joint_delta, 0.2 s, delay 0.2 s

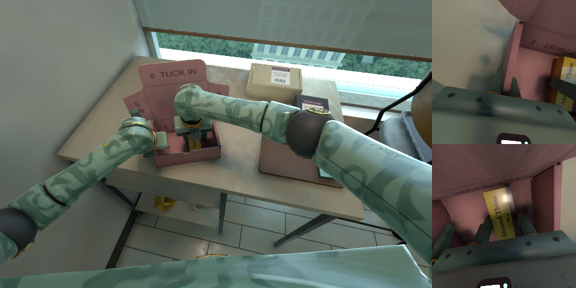R joints 67 -3 -84 57 81 -90 82, 523 39 37, 18 2 -98, 12 -99 0, 51. L joints 35 29 -52 100 49 -96 86, 503 176 28, 46 4 -89, 10 -99 1, 9. Torso joints 415. Base. Camera 114 -5 581, 57 -4 -82, -7 -100 0

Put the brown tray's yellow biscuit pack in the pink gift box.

R500501500502500500501512 L499501501502501503500496 B500500500
